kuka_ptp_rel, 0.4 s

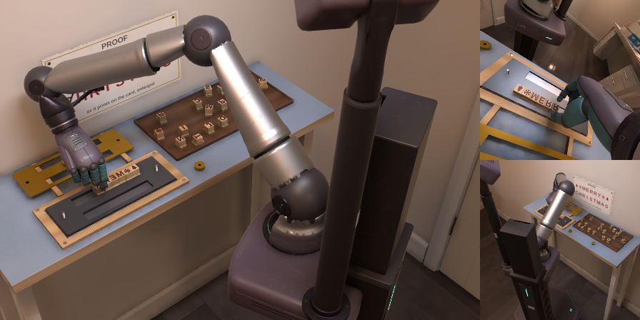R joints 20 51 47 72 -10 99 -127, 500 77 44, -3 -8 -100, -89 45 -1, 12, tips 16 28 124, 16 66 125, 6 44 65, -10 42 57, -22 41 51. Torso joints 567. Base. Camera -205 874 1013, 31 -68 -66, -90 -43 2

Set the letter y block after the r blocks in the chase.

PTP_REL {A1 19.01, A2 -10.86, A3 -1.56, A4 12.54, A5 12.50, A6 -10.34, A7 8.14}
GRIP(11.8)
SET_thumb({thumb_x -0.9, thumb_y -0.1, thumb_z 0.0})
SET_middle({middle_x 0.0, middle_y -1.6, middle_z 3.3})
SET_ring({ring_x 0.1, ring_y -1.5, ring_z 7.7})
SET_little({little_x 0.3, little_y -1.6, little_z 7.3})
